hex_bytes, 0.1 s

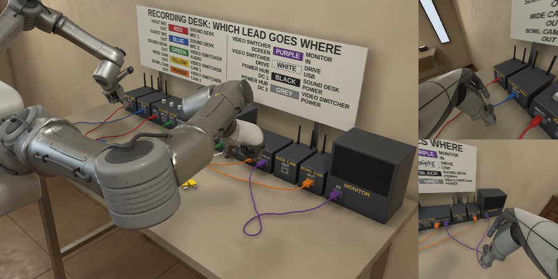R 84 517 926, -6 91 42, 99 0 12, 10, tips 17 32 122, 18 69 124, 7 47 80, -11 43 71. L -343 651 1585, 35 90 25, 57 0 -82, 7, tips 17 -34 122, 19 -68 124, 7 -47 80, -11 -43 71. Base. Camera 1609, 0 45 89, 100 0 0

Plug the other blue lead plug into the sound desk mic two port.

800800800800800800E7B80080080080080080080080080080080080074F88179275180E954EEE800800800800800800800800800800800800800800800
